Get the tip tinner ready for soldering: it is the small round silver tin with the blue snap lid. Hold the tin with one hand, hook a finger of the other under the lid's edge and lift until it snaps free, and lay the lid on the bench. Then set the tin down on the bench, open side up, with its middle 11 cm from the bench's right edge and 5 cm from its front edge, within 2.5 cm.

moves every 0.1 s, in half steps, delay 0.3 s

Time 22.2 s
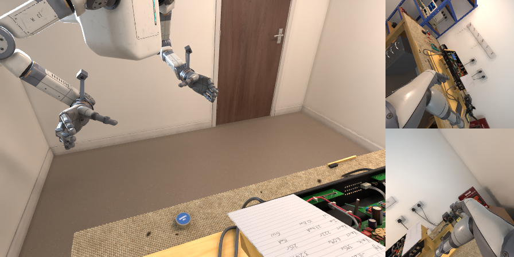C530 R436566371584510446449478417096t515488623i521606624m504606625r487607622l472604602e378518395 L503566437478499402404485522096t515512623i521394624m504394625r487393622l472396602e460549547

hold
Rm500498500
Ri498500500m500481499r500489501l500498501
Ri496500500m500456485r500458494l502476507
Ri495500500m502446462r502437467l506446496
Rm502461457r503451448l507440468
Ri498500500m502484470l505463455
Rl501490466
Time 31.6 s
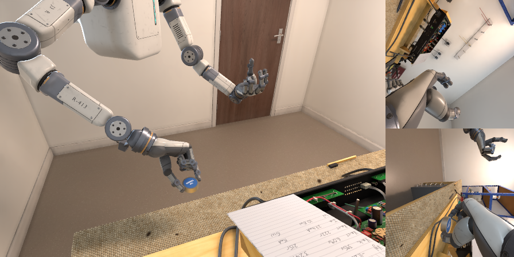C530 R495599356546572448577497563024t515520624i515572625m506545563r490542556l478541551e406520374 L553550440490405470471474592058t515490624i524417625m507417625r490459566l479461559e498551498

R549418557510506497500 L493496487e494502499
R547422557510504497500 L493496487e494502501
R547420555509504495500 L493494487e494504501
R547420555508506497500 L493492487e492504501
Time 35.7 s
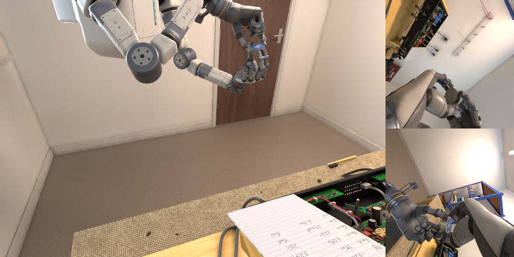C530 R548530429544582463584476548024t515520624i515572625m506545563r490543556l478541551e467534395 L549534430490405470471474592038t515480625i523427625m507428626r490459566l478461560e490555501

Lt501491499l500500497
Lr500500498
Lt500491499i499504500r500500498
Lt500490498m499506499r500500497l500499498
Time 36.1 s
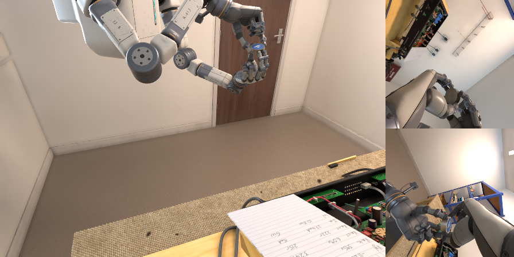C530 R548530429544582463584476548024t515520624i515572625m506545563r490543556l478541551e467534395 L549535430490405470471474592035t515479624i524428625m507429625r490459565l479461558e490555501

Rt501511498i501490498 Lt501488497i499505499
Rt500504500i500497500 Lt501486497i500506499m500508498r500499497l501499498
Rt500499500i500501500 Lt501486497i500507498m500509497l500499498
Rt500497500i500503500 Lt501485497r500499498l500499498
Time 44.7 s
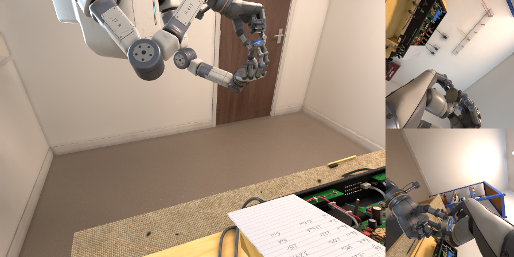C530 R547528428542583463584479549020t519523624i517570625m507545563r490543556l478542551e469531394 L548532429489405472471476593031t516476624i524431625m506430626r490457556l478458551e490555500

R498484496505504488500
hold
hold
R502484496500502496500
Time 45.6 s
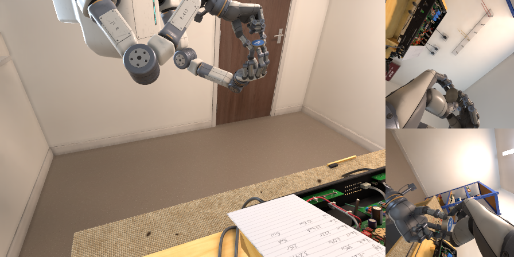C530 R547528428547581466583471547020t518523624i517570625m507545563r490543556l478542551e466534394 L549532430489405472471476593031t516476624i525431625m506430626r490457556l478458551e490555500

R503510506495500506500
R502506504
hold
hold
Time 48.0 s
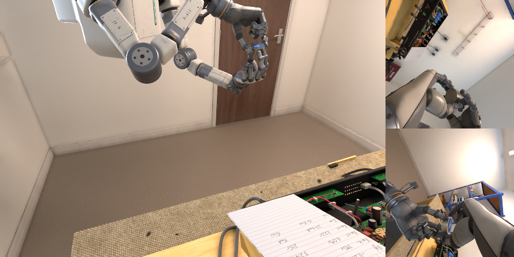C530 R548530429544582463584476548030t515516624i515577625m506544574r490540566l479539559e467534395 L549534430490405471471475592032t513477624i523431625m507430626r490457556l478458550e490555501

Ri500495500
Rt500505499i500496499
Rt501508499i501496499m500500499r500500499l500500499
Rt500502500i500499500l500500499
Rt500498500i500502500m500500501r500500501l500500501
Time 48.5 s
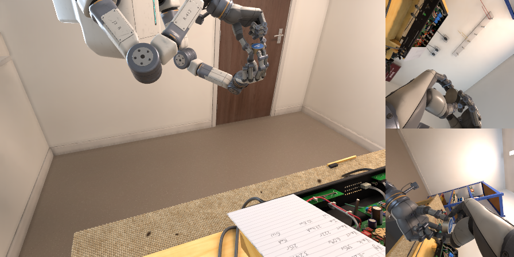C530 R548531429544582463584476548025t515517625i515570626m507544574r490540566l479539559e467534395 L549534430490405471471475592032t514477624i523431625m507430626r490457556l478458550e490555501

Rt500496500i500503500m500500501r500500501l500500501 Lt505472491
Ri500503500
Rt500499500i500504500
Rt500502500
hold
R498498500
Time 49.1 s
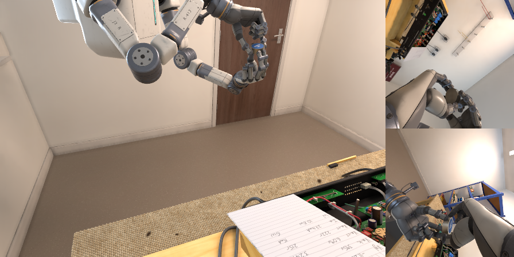C530 R548531429544582463584476548028t515516624i515573626m507544575r490540566l478539560e467534395 L549535430490405471471475592032t515477624i523431625m507430626r490457556l478458550e490555501

hold
hold
Ri499499500
Lt502472491i498513496m499515494
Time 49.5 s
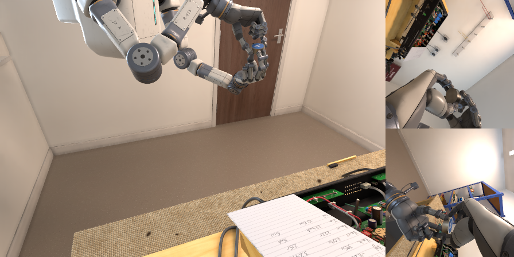C530 R548530429544582463584476548027t515517624i515576626m507544575r490540566l478539560e467534395 L549535430490405471471475592032t516477624i523431625m507430626r490457556l478458550e490555501

Rt500505500i500495500
Ri500494500
Rt500501500i500494500
Rt500504499
Rt501511498i502490498m500500497r500500498l501500498
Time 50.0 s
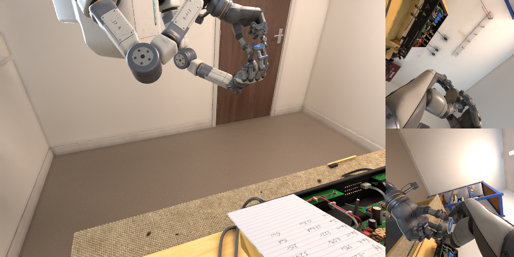C530 R548530429544582463584476548024t515519625i515574626m507544575r490540566l478539560e467534395 L549534430490405471471475592032t516477624i523431625m506430625r490457556l478458550e490555501

Rt501519496i502483496r500500497
Rt501520496i502482495m500500497r500500497l501500497
Rt501520495i502481495m500500497r500500497
Rt501517496i502484496m500500497r500500497l501500497
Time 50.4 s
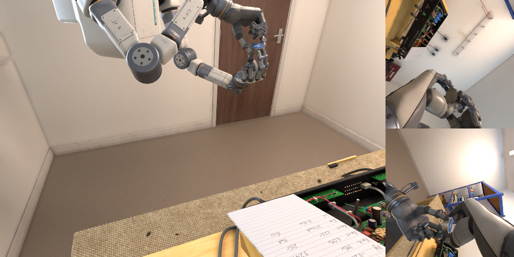C530 R548530429544582463584476548023t515520624i515572626m507544574r490540566l479539559e467534395 L549534430490405471471475592032t515477624i523431625m506430625r490457556l478458550e490555501

Rt500511498i501490498m500500497r500500497
Rt500509499i501492499m500500497r500500497l500500498 Lt501472491
Rt501511498i502490498m500500497r500501497l500500498
Rt501518496i502484496m500500497l500501498
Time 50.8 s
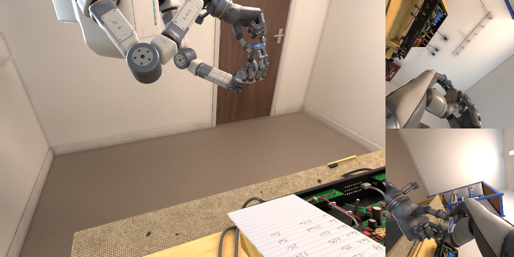C530 R548531429544582463584476548021t515521624i515570625m507544569r490540562l479539555e467534395 L549534430490405471471475592032t515477624i523431625m506430625r490457556l478458550e490555501

Rt501520495i502482495m500500497r500501498
R500496500i502482495m500501498r500501498l500501499
R500494498m500501498l500501499
R500492498t502520495r500501499l500501499 Lt502468489i498515496m500517493
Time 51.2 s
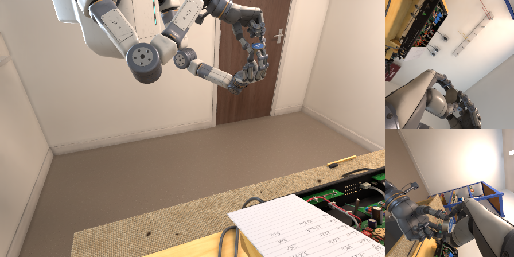C530 R548531429544582463584476548021t515521624i515570625m507544565r490540558l479540553e467534395 L549534430490405471471475592032t515477624i523431625m506430625r490457556l478458550e490555501

R500492498 Lt503465487i498517495m500519492
Rt501524494i502478494r499501499l500501499 L500504500t503461485i498519495m499521491
Rt502528492i503474492r499501499
Rt502532490i504471490r500501499 Li498518494
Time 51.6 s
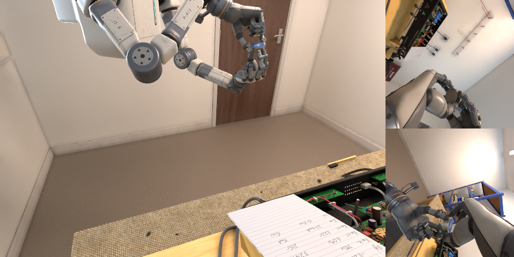C530 R548530429544582463584476548021t516521624i516570625m507545563r490541557l478541551e468534395 L549534430490405471471475592032t515477624i523431625m507430625r490457556l478458550e490555501

Rt502536487i505468487
Rt503541484i505464484r500501500
R500496500502500498500
R498494500502500496500i504463483
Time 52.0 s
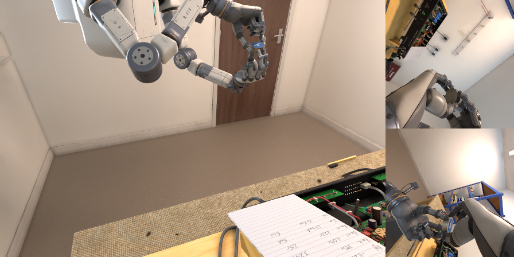C530 R548530429544582463584476548021t516521624i516569625m507545563r490542556l478542551e468533395 L549534430490405471471475592031t515477624i523431625m506430625r490457556l478458550e490555500

R498492498503502494500
R498492498503502494500
R498492498502502496500
hold
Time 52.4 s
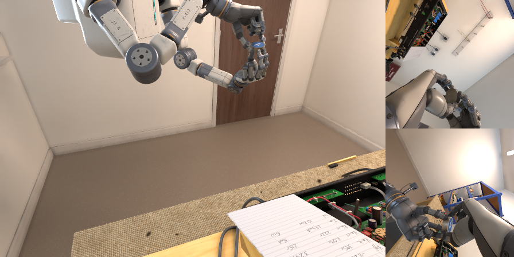C530 R548529429546581464584474548020t516522624i516569625m507545563r490543556l478542551e467534395 L549534430490405471471475592031t514477624i523431625m506430625r490457556l478458550e490555500

R500494500
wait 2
R500494498502500498500
R498492498502500496500
R498490498503502494500
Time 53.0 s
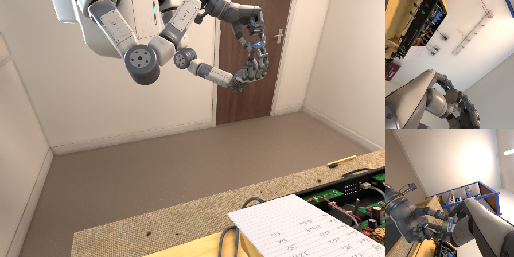C530 R548529429547581465584472547020t516522625i516569625m507545563r490543556l478542551e466535395 L549533430490405471471475592031t515477625i523431625m505430625r490457556l478458550e490555500

R498490498
hold
hold
R500498502498500502500
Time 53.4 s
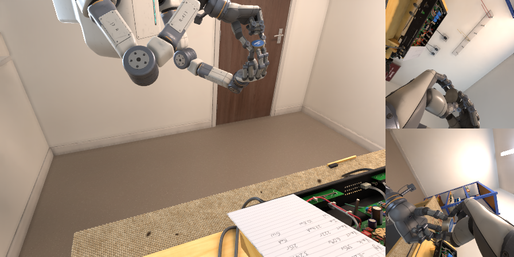C530 R547529429549580466583469546020t516522625i516569625m507545563r490543556l478542551e465535395 L549533430489405471471475592031t515477625i523431625m505431625r490457556l478458550e490555500

R502504504495498506500
R503508506495498510500
R501512506495498510500
hold
R500504502498500502500
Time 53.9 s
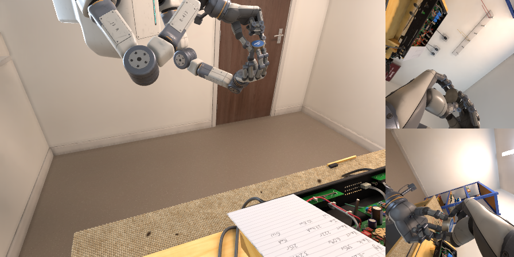C530 R548529429548581465583471547020t516522625i515569625m507545563r490543556l478542551e466535395 L549533430490405471471475592031t515477625i523431625m505431625r490457556l478458550e490555500

hold
hold
Rt502521494i503481494
Rt500499500i500499500
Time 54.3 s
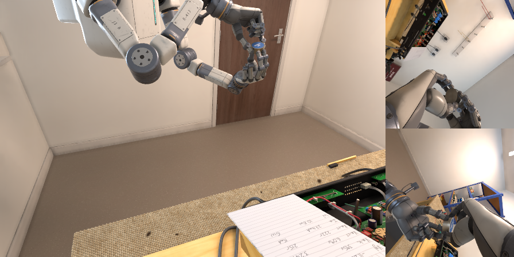C530 R548531429545582463584476549020t514522624i515569625m507545563r490543556l478542551e467534395 L549534430490405471471475592031t515477625i523431625m505431625r490457556l478458550e490555501

Rt500498500i500502500
Rt500497500i500504500 Lt501464486i498517495m501518492
Rt501493499i500510500m500499503r500499502l500499501 Lt500472491i498513497m501515494
Rm500499507r500500504l501497503
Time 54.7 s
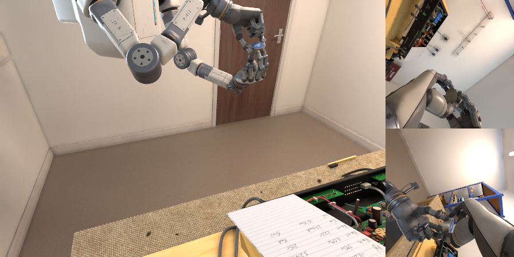C530 R548531429545581463584476549022t514520624i515569625m507545563r490543556l478542551e467534395 L549535430490405471471475592031t515477625i523431625m505431625r490457556l478458550e490555501

Rt501497500i500504500m500498507r500499505l500499504 Lt504472491m500515494
Rt500501500m500500506r500499503l500499503 Lt506472491
R500498500m499500505r500497504l501499505
R500496498t500502500
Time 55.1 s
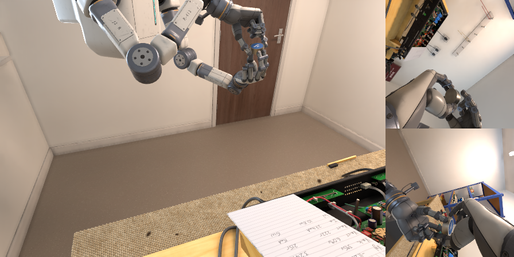C530 R548531430545581463584476549034t515512624i515579625m507544568r490543559l478540553e467534395 L549535430490405471471475592031t510477624i524431625m507430625r490457556l478458550e490555501

R498492496m500500502r500499503l501500504
R498492496r500500502 Lt506472491i497513496
R498494496l500500501
R500496498r500500501
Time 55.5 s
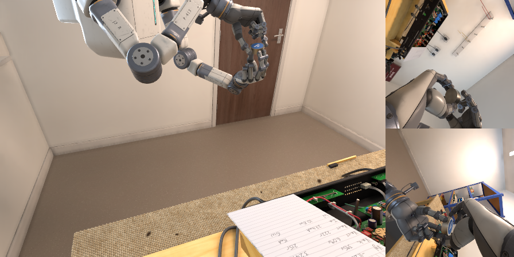C530 R548530429545582463584476549032t515514624i515579625m506543574r490540564l479539558e467534395 L549535430490405471471475592032t512477624i524431625m508429625r490457556l478458550e490555501

R500498500
hold
hold
Rt500505500i500495500
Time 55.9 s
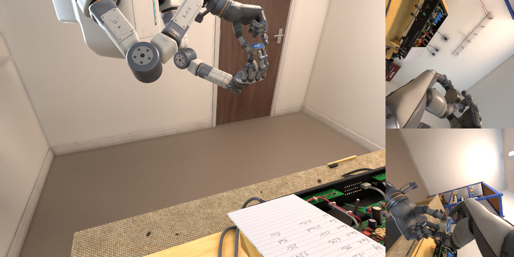C530 R548529429545582463584476549031t515515624i515579625m506543574r490540565l479539560e468533395 L549535430490405471471475592032t514477624i523431625m508430625r490457556l478458550e490555501

hold
Rt500505500i500495500
Rt500499500i500495500
Ri500495500
Rt500503500i500498500
Rt500508499i501494499m500500498r500501499l500500498
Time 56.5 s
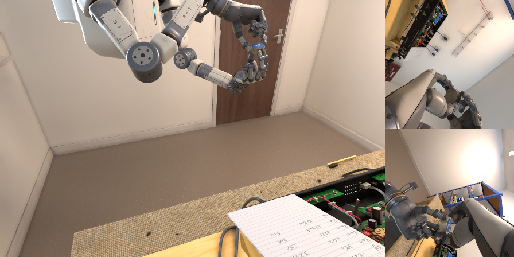C530 R548529429545582463584476549026t515518624i515574625m506543574r490540566l479539560e468533395 L549535430490405471471475592032t514477624i523431625m508430625r490457556l478458550e490555501

Rt501512499i502490498m500500497r500500497l501500497
Rt501511498i502489497m500500497
Rt501512498i501488497m500500497r500500497l501501497
Rm500500497r500500497 Lt505472491m498515494
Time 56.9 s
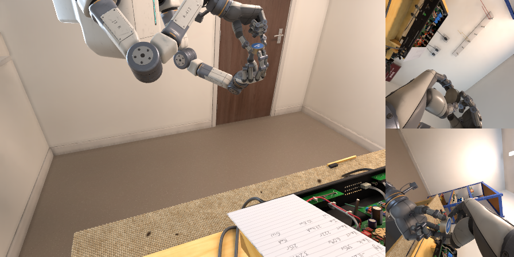C530 R548529429545582463584476549025t515518624i515572626m507543574r490540565l479539559e468533395 L549535430490405471471475592032t514477624i523431625m508430625r490457556l478458550e490555501

Rm500500497r500500497l500500498
Rm500500497r500500497l500500498
R498492498
R497476492m500500497r500501498l500501498
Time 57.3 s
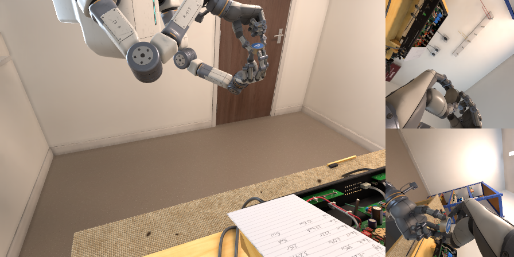C530 R548529429545582463584476549024t515519624i515571625m507543569r490540561l479540555e468533395 L549535430490405471471475592032t515477624i523431625m508430625r490457556l478458550e490555501

R490468477
R480474458502502500500 Lt502468489i499515496m499516494
R470490437502504498500m500501498r499501498l500501499 Lt500472491i499513496m500514495
R458502418502506498500
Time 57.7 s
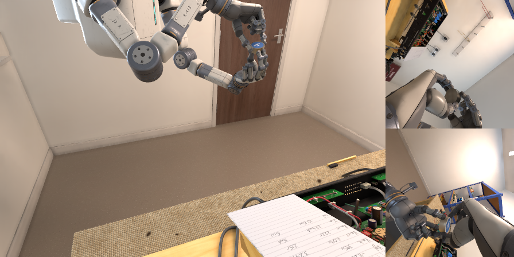C530 R547527428545582463584476549024t516519624i515571625m507543566r490540559l479540553e468532394 L549534430490405471471475592032t516477624i522430625m507430625r490457556l478458550e490555500

R452518411
R450538417498502500500m500501499r500502499
R451556425494498501500
R452570435492496503500
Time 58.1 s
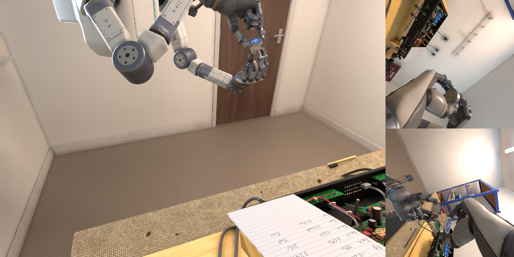C530 R541524415545582463585475546024t516519624i515571625m507544563r490541557l478541552e460532386 L549535430490405471471475592032t516477624i523431625m507430625r490457556l478458550e490555501

R453578441492496503500
R457582446490494503500
R457584446490494503500
R455584448490496503500
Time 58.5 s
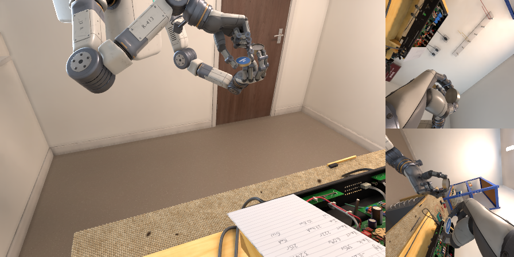C530 R530535399544581461585477548024t516519624i515571625m507545562r490543556l478542551e437533378 L549535430490405471471475592032t516477624i523431625m507430625r490457556l478458550e490555501

R455584448492496503500
R457582448492494503500
R457584446490494503500
R457582448490494503500
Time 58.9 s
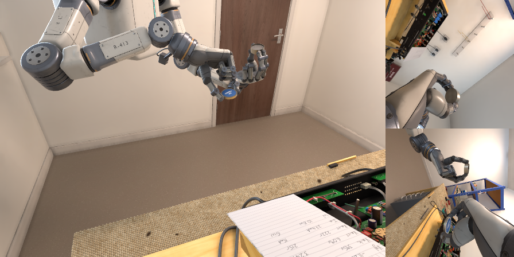C530 R521551388544579457583481552024t516519624i515571625m507545562r490543556l478542551e416529376 L549535430490405471471475592032t516477624i523431625m507430625r490457556l478458550e490555501

R455582448492494503500t499512498i502489498l500500499
R455584448492494503500
R457584448492496501500 Lt500472491i499513497
R459582448492496501500
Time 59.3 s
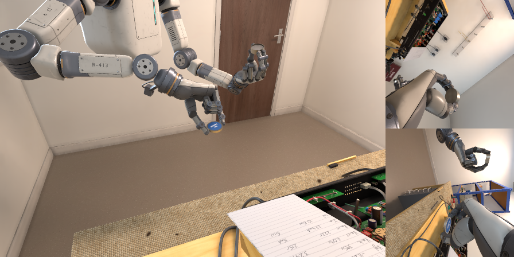C530 R512569376544577453581487557024t516519624i515571625m507545562r490543556l478542551e405522375 L549535430490405471471475592032t516477624i523431625m507430625r490457556l478458550e490555501

R457582448490494503500
R457582448490494503500
R459586450492494503500t502512498
R462592456492496503500
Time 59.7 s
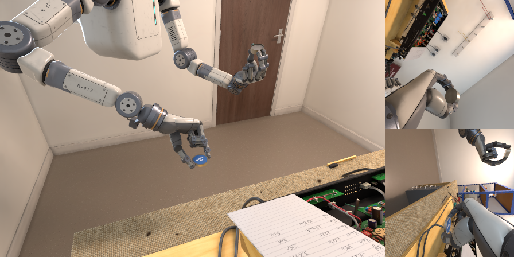C530 R500589363545574450579493561024t514519624i516571625m507545562r490543556l478542551e404519374 L549535430490405471471475592032t515477624i523431625m507430625r490457556l478458550e490555501

R471594467494496501500
R482592482498498502500
R493576493
R498554500
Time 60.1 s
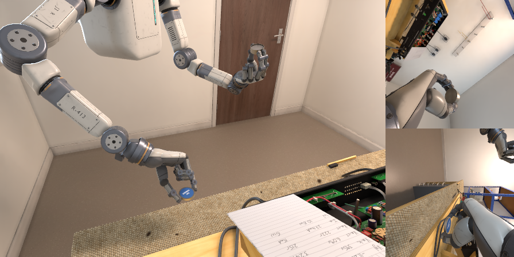C530 R492608352546571447576499564024t514519624i516571625m507545562r490543556l478541550e410522373 L549535430490405471471475592032t514477624i523431625m507430625r490457556l478458550e490555501

R498532498
R498522498
R500516500 Lt503472492
hold
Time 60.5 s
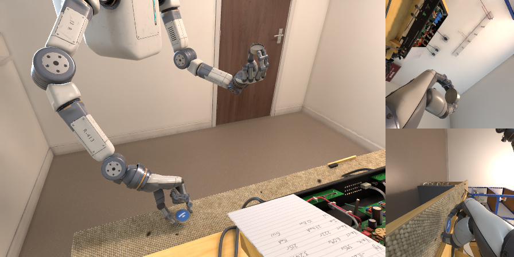C530 R489624350546571447576500565024t515519624i516571625m507545562r490543556l478541550e419533378 L549535430490405471471475592032t514477624i523431625m507430625r490457556l478458550e490555501

hold
hold
Rt502509499i501492499 Lt503473492i498511497m499514495
Rt500503500i500497500 Lt503476493i499510497m499513496
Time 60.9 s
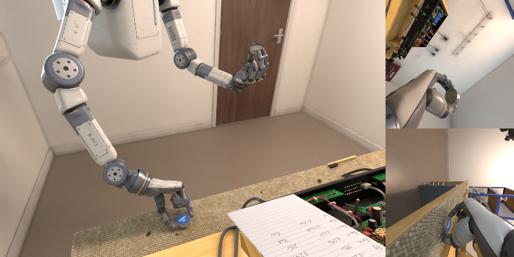C530 R489627350546571446576500565024t515519624i515571625m507545562r490543556l478541550e421536380 L549534430490405471471475592032t514477625i523431625m507430625r490457556l478458550e490555501

Rt500499500i500501500 Lt503478494i499509498m499512496
Rt500497500i500503500 Lt502480495m499511497
Rt500495500i500505500 Li499508498
Rt501494500i501508500m500499505r500498504l501499503 Lt501481495m499510497
Ri501509500m500498507r500499504l500499503 Lt501482495
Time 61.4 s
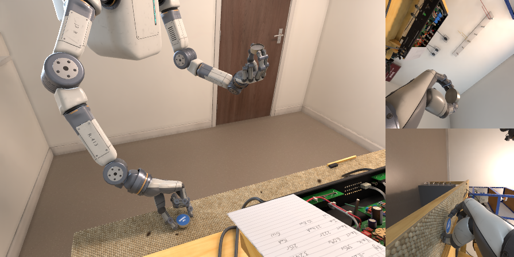C530 R489627350546571446576500565025t514518624i515572625m507545562r490543556l478541550e421536380 L549535430490405471471475592032t515477625i523431625m507430625r490457556l478458550e490555501

Rt501498500i501508500m500499508r500498507l501498506 Lt501482496
R500500500i500505500m500500506r500499504l500499503 Lt501483496i499508498
R500482500i500503500m500500504r500500503
R500458500t501502500m500500503r500499504l501500504 Li499507499
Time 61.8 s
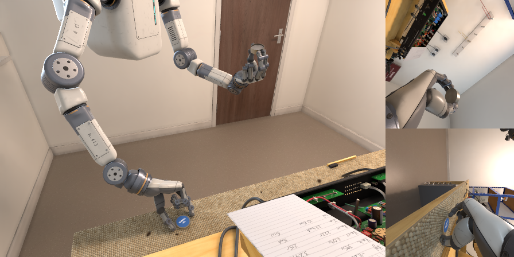C530 R489627350546571446576500565034t514512624i515579625m507544567r490542559l478541553e421536380 L549534430490405471471475592032t515477624i524430625m506430625r490457556l478458550e490555501

R502430502t500510500i500491500m500500501r500500502l501500503
R507410509t500501500i500497500m500500501r500500502l501500503
R520404522504502498500t500508499i500491499m500500499r500500499l501500500
R533404535506504497500t500496500i500502500m500500501r500500501l500500501
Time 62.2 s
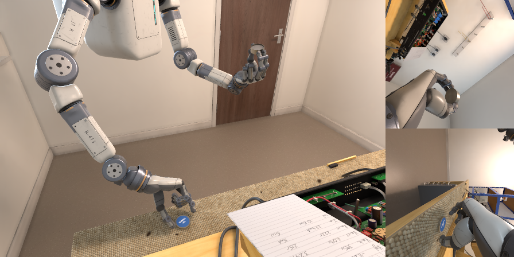C530 R489623350546571446576500565037t515512624i515584625m507543573r490541564l478539557e418532378 L549535430490405471471475592033t515478624i524430625m506430625r490457556l478458550e490555501

R540410546508504497500
R543414552510504497500
R545416554510506497500
R545416552510506497500
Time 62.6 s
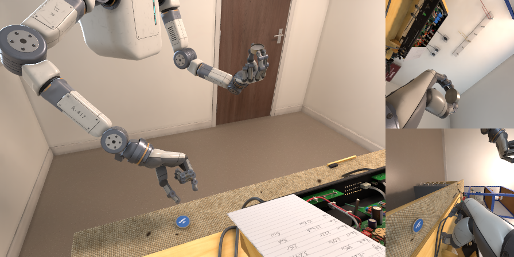C530 R493603354545572447577498564027t515518624i515576625m507543574r490540565l479539559e408520373 L549535430490405471471475592033t515478624i524430625m506430625r490457556l478458550e490555500

R543414550508506497500e491520513
R545412550509506495500e501526512
R545414552510506497500e513528509
R545414550508504497500
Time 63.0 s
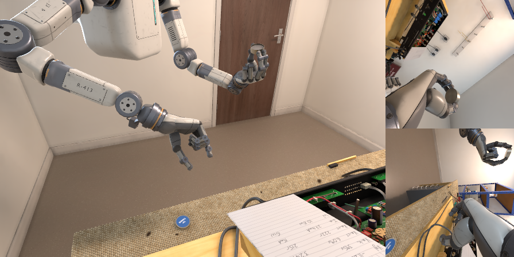C530 R503585366544575451580492560033t515513624i515580625m507543575r490541566l479539560e403519374 L549534430490405471471475592033t515478624i524430625m506430625r490457556l478458550e490555500

R543418550508504497500
R543418550510506497500
R543418550510506497500
R543418552508506497500
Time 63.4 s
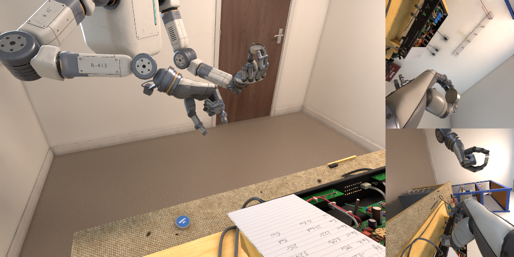C530 R512566377544577454582486556033t515513624i515580625m507543575r490541566l479539560e406525376 L549535430490405471471475592033t515478624i524430625m506430625r490457556l478458550e490555501

R545416552508506497500
R545418552510504497500
R545418554510504497500
R545424556508506499500
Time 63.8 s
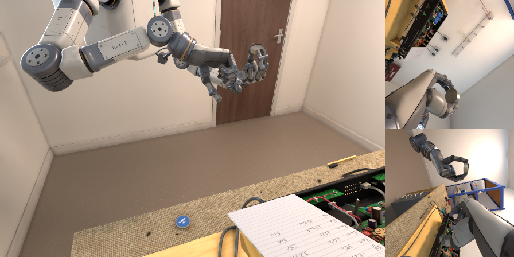C530 R522548389544579458584481551033t515513624i515580625m507543575r490541566l479539560e420532377 L549535430490405471471475592033t515478624i524430625m506430625r490457556l478458550e490555501

R546436565506504499500
R549448575504500498500
R550468585502498500500
R546490589500496502500
